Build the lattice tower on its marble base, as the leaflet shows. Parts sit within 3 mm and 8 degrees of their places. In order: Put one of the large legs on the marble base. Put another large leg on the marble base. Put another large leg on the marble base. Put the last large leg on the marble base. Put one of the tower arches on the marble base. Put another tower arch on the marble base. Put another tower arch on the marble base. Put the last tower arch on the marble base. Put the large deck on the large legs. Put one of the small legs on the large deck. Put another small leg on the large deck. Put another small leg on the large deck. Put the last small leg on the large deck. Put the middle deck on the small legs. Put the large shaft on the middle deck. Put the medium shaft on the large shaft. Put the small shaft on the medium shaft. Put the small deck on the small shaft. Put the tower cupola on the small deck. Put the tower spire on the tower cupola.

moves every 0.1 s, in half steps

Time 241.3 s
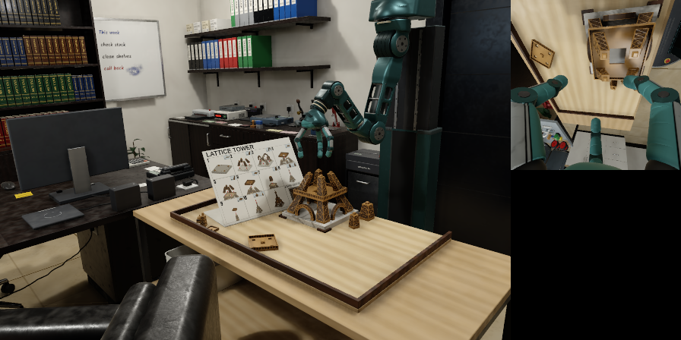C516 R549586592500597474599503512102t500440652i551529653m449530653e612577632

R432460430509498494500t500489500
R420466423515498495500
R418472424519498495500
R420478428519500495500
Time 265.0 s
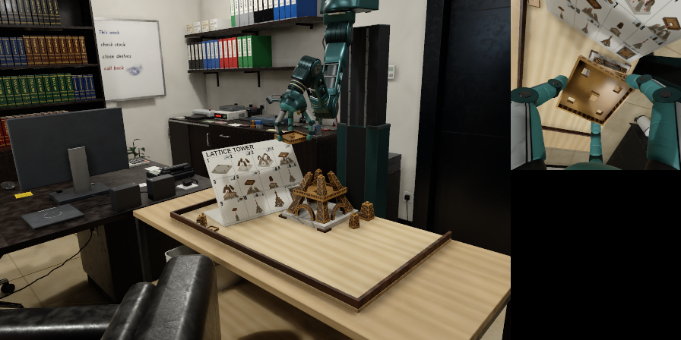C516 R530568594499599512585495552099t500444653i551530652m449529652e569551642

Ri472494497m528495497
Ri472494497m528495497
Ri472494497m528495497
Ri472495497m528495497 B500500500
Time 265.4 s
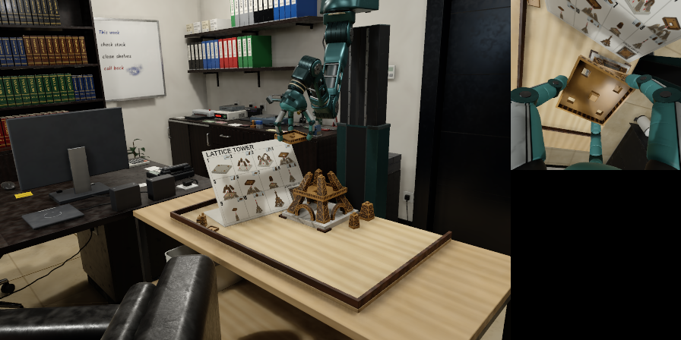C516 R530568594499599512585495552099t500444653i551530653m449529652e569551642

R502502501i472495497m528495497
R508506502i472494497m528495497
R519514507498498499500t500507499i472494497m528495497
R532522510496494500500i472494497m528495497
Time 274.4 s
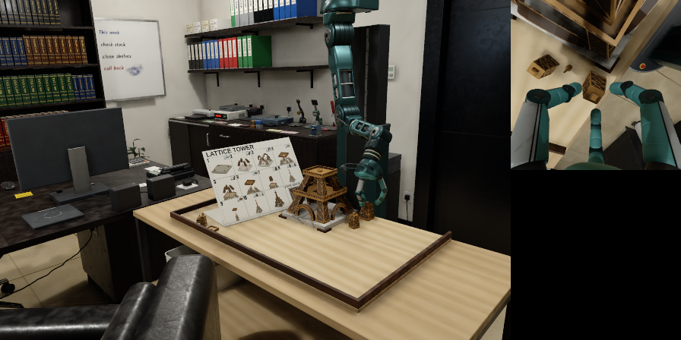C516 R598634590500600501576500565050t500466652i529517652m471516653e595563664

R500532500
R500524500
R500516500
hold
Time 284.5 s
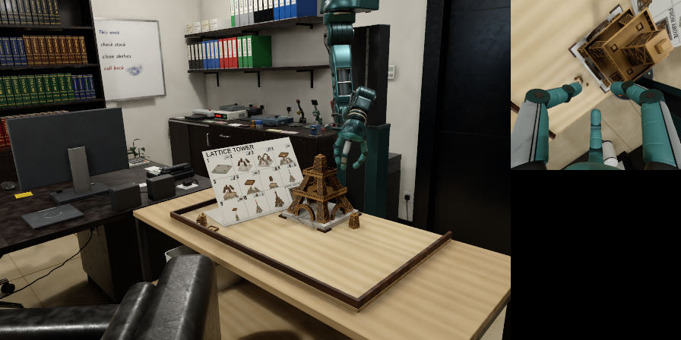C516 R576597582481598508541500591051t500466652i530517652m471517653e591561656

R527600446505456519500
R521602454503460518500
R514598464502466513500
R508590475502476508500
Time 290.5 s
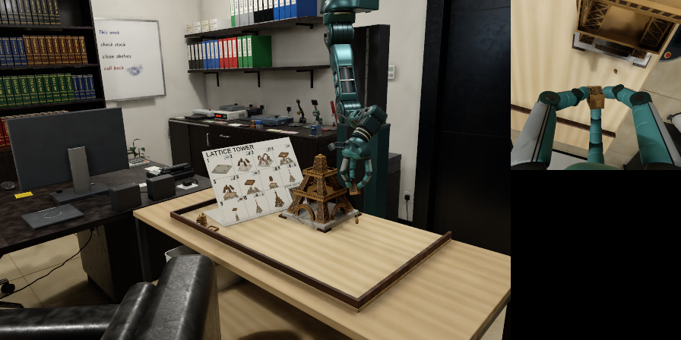C516 R579609571493599489593510536022t500480652i517510652m484509652e593558650

R494476506471564483500i482488490
R492476505469564481500i482488490
R491476504468564483500i482488490
R490478505466564482500i483488490
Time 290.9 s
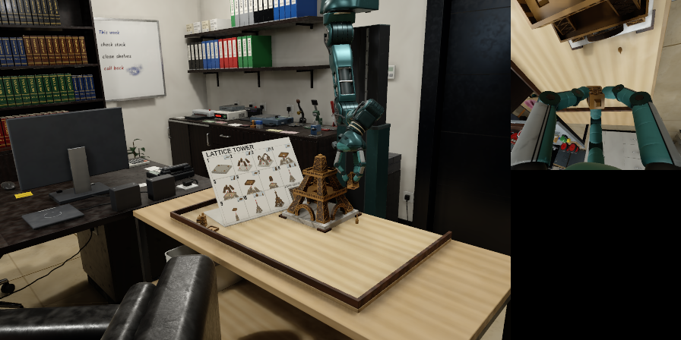C516 R578604571496595468599500488022t500480652i517510651m484509652e593559653

R489478507465564481500i483488490
R489478507465562481500i483488490
R489478507465562481500i483488490
R490478508464560478500i483488490m517489490
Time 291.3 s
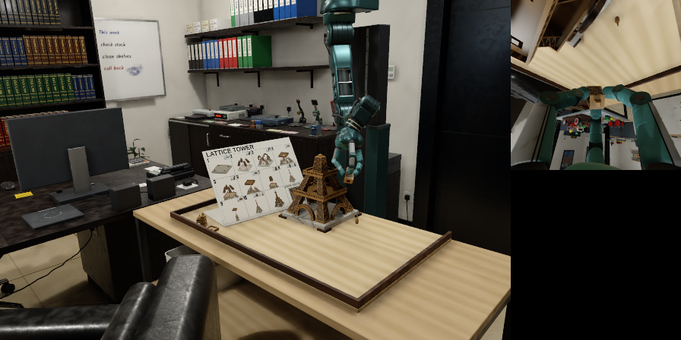C516 R575599572488584447582478447022t500480652i517510651m484509652e592561658

R490478508462560477500i483488490m517489490
R489480510462560477500i483488490m517489490
R488480512462560477500i483488490m517489490
R487478513463560476500i483488490m517489490
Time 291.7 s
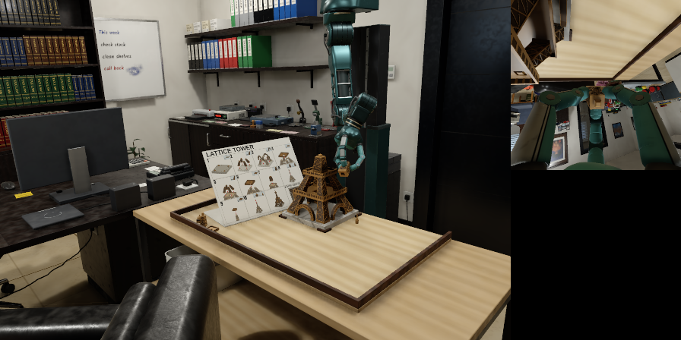C516 R572594574474570433546449428022t500480652i517510651m484509652e592563663

R488478516464560474500i483487490m517489490
R487478518465560472500i483487490m517489490
R487480518465560472500i483487490m517489490
R486480520466560471500i483487490m517489490
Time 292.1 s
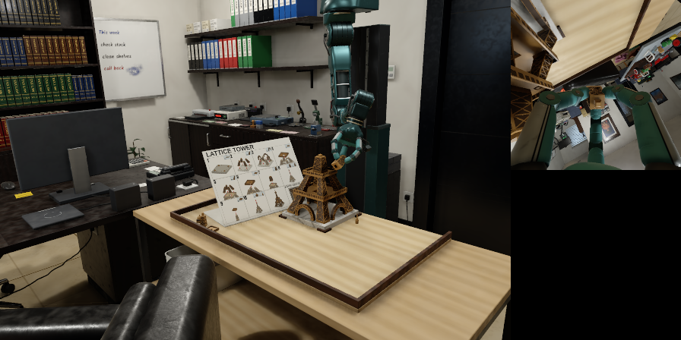C516 R569589578456559432501425434022t500480652i517510651m484509652e591564667

R486478520469560470500i483487490m517489490
R483478520470562468500i483487490m517489490
R483476520470562468500i483487490m517489490
R486476520472562469500i483487490m517489490
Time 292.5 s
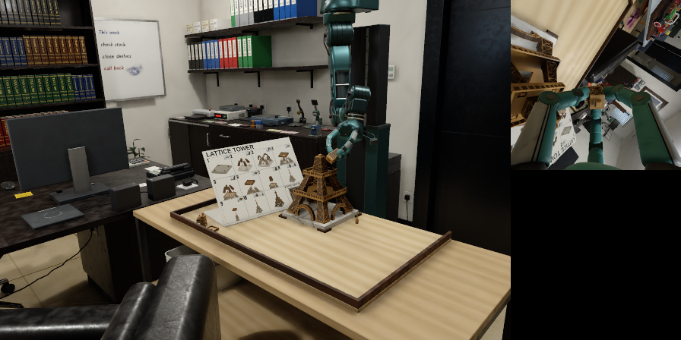C516 R566584583441557443458418462022t500480652i517510651m484509652e591564669

R486476520473560467500i483487490m517489490
R486476520473560467500i483487490m517489490
R486478520474562466500i483487490m517489490
R488478521477562465500i483487490m517489490
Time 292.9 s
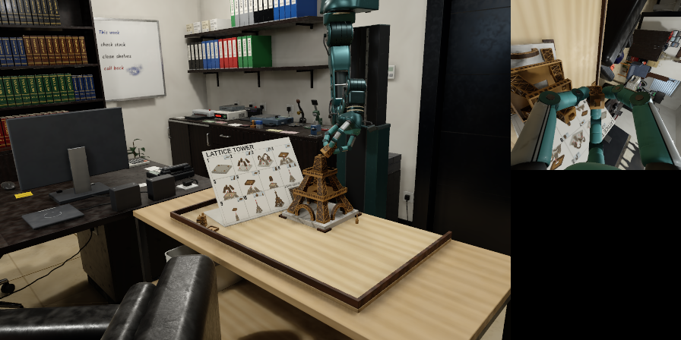C516 R563579587433563460430428504022t500480652i517510651m484509652e590564668

R488478521477560465500i483487490m517489490
R488480521477560465500i483487490m517489490
R489480522478562463500i483487490m517489490
R488482523478562463500i483487490m517488490
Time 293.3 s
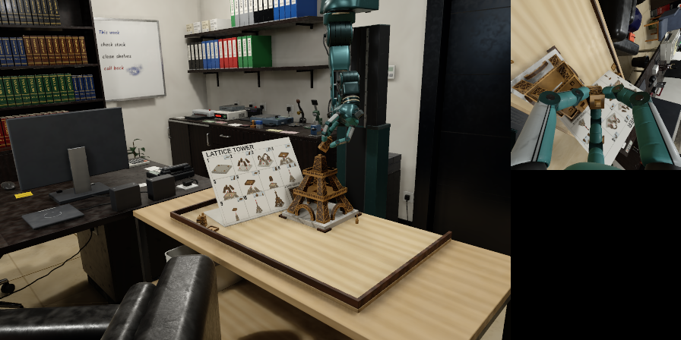C516 R560575592438576478426453548022t500480652i517510651m484509652e588563665

R486484524478562463500i483487490m517488490
R486486524478560463500i483487490m517488490
R486488524478560463500i484486490m517488490
R487492522481556465500i484486490m517488490
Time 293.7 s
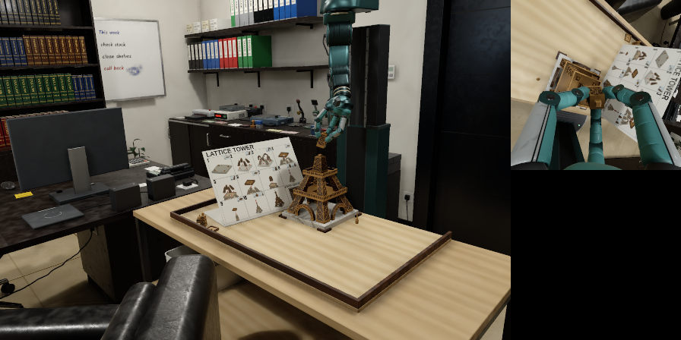C516 R558572598454588490448483583022t500480652i517510651m484509652e586563665

R489498519484548469500i484486490m517488490
R489508514484540476500i484486490m517488490
R491516511488532481500i484486490m517488490
R496518507493518489500i484486490m517488490
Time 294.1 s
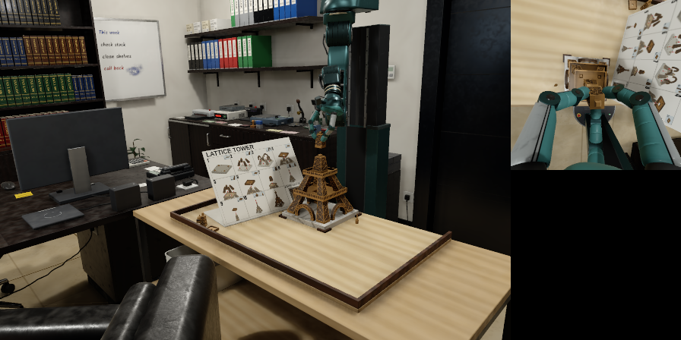C516 R556574601470595491474501597022t500480652i517510651m484509652e585564669

R500518504498508496500i484486490m517488490
R499514502i484486490m517488490
R500504500500500500500i484486490m517488490
R500500500i484486490m517488490
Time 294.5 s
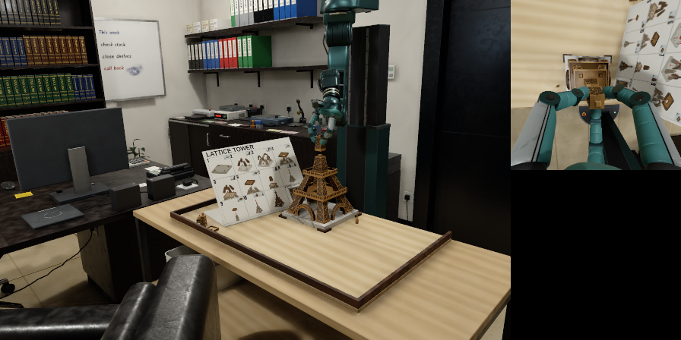C516 R556576601471595491478502598022t500480652i517510651m484509652e585565671

Ri484486490m517488490
Ri484486490m517488490
Ri484486490m517488490
Ri484486490m517488490
Ri484486490m517488490
Ri484486490m517488490
R500504500i484486490m517488490
R501508503502498501500i484486490m517488490
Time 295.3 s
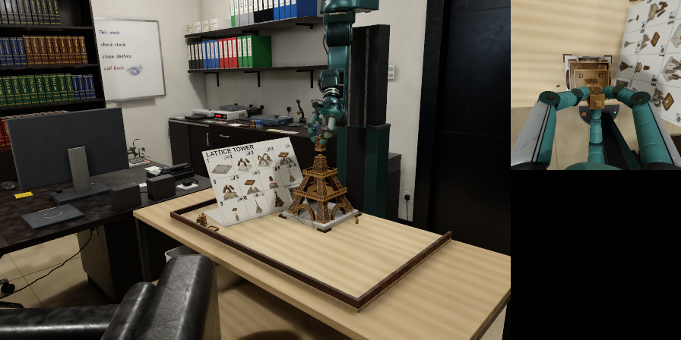C516 R556577601471595491478502597022t500480652i517510651m484509652e585565671

R501512503i484485490m517488490
R500514500i484485490m517488490
R500512500i484485490m517488490
R500510500i484485490m517488490
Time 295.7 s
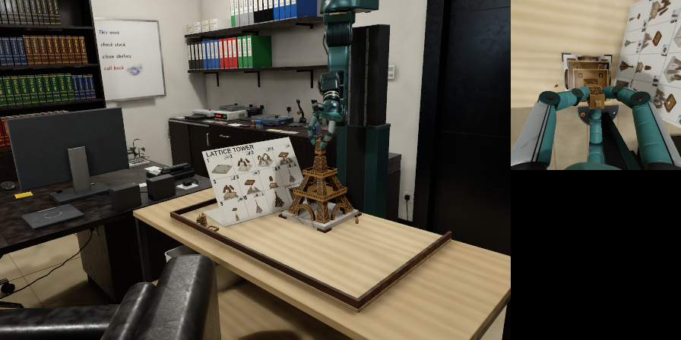C516 R556579602471595492477502597022t500480652i517510651m484509652e586565673

R500510500i484485490m517488490
R500510500i484485490m517488490
R500508500i484485490m517488490
R500508500i484485490m517488490
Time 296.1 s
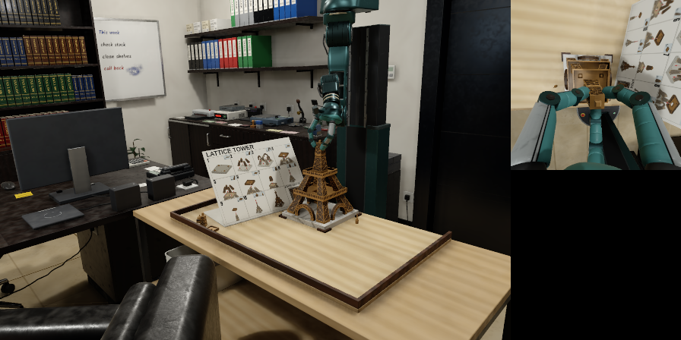C516 R556582602471595492477502597022t500480652i517510651m484509652e587565674

Ri484485490m517488490
Ri484485490m517488490
Ri484485490m516488490
Ri484485490m516488490
Ri484485490m516488490
Ri484485490m516488490
Rt500516493i484485490m516488490
Ri484485490m516488490
Rt500512495i488489493m513491493
Rt500504498i496496498m504497498
Rt500499500i501500500m499500500
Rt500499500m499501500
Rt500498500i501501500m499501500
Rt500498500i502501500m498501500
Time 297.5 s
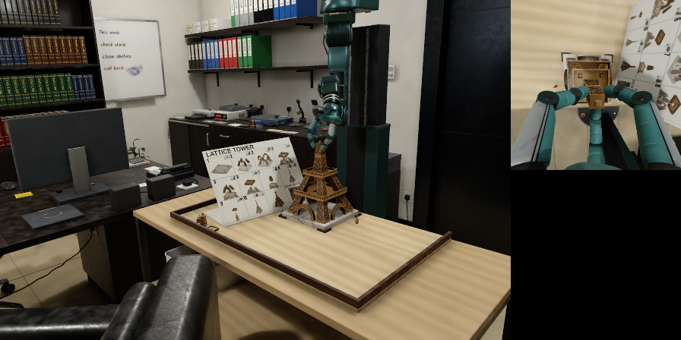C516 R556582602471595491477502597027t500478652i519511652m482511652e587565675

Rt500494500i505503500m494504500
Rt500494500i505503500
Rt500496500
hold
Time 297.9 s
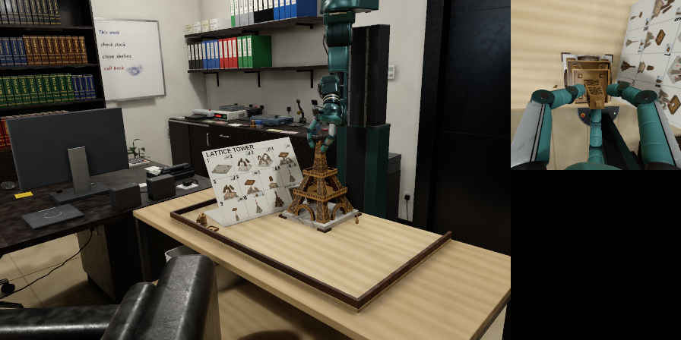C516 R556582602471595491477502597039t500472652i524514652m476514652e587565675

hold
R500490500
R500478500
R500460500
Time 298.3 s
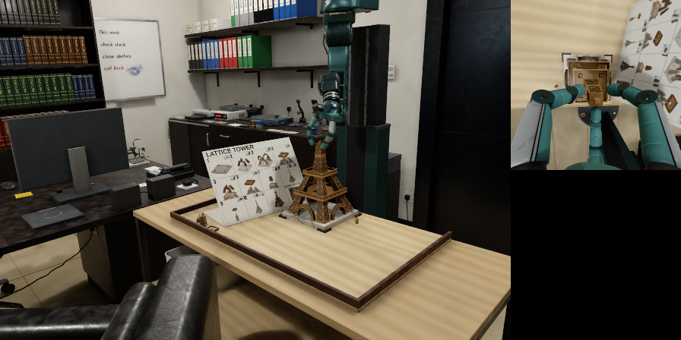C516 R556579602471595491477502597040t500472652i525514652m476514652e586565674

R498446499
R491432495500504500500
R481426493501508498500
R464432490503514499500
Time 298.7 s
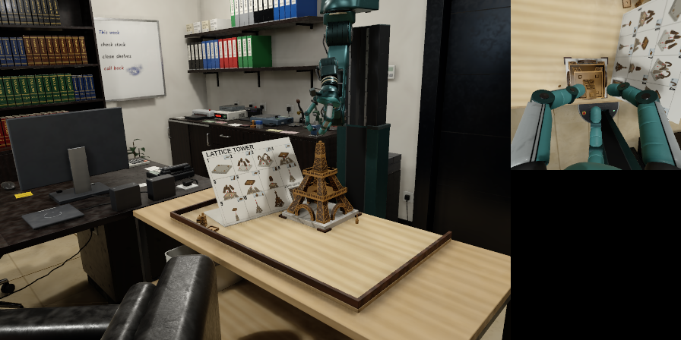C516 R553564601471595492481502598040t500472652i525514652m476514652e582562662

R444444488503522499500
R420456482504530498500
R400464480502536497500
R386472480502538497500
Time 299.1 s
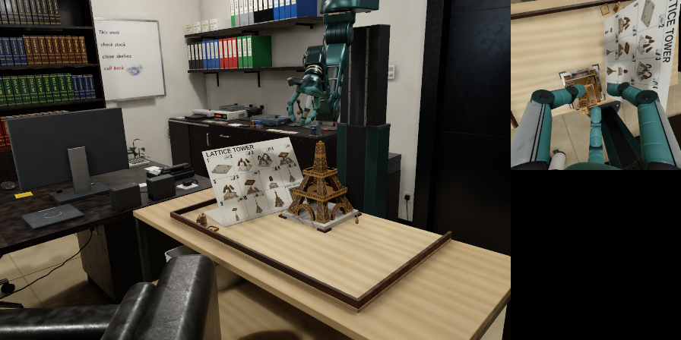C516 R535555597472596501504500600040t500472652i525514652m476514652e571555648

R380478482502540497500
R379484484500538496500
R379488484499536497500
R378492485501534498500
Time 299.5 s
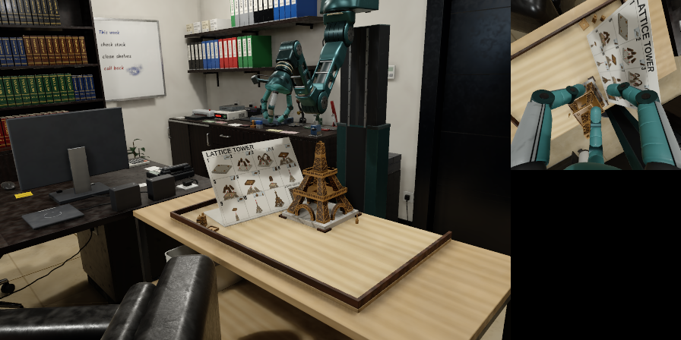C516 R509552594478597510532498595040t500472652i525514652m476514652e557545641

R378494485501532498500
R378496485498528499500
R377498487497528501500
R380498491498526503500
